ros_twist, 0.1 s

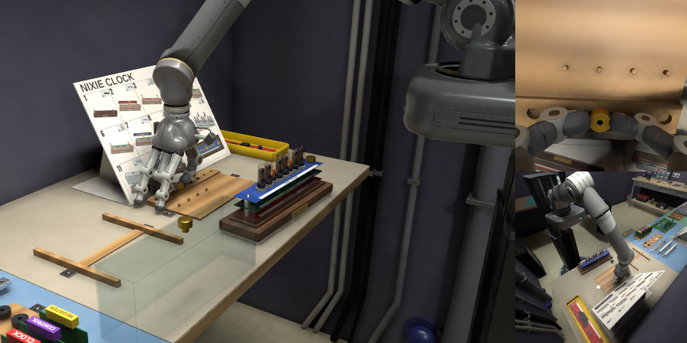R 670 -34 18, 0 0 -100, 21 98 0, 19, tips 0 -23 157, 30 108 169, 0 19 159, -30 108 169. Base. Camera 135 1078 541, 27 -89 -36, -95 -30 3

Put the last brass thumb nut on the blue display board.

twist: {linear: {x: 0.001, y: 0.000, z: 0.020}, angular: {x: 0.00, y: 0.00, z: 0.00}}
gripper: {position: 0.003}
thumb: {thumb_x: 0.000, thumb_y: 0.000, thumb_z: 0.000}
index: {index_x: 0.000, index_y: -0.024, index_z: 0.014}
middle: {middle_x: 0.000, middle_y: 0.000, middle_z: 0.000}
ring: {ring_x: 0.000, ring_y: -0.024, ring_z: 0.014}
cmd_vel: {linear: {x: 0.000, y: 0.000}, angular: {z: 0.00}}
